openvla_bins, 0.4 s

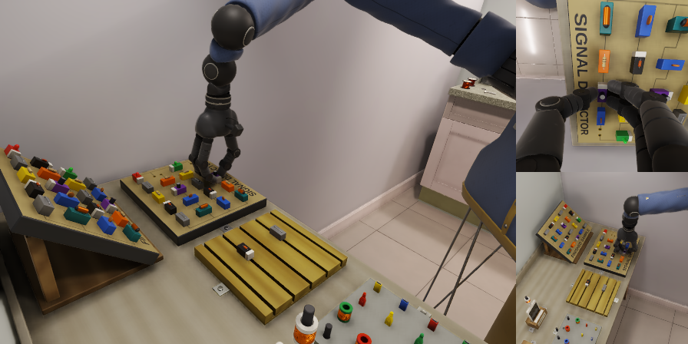R -110 1 895, -9 88 46, -75 24 -61, 13, tips 0 -18 175, 15 18 178, -15 18 177. Base. Camera 1261, 7 -88 -47

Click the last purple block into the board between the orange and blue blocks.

130 113 119 128 128 128 25 128 126 128 128 129 128 128 129 128 128 128 128
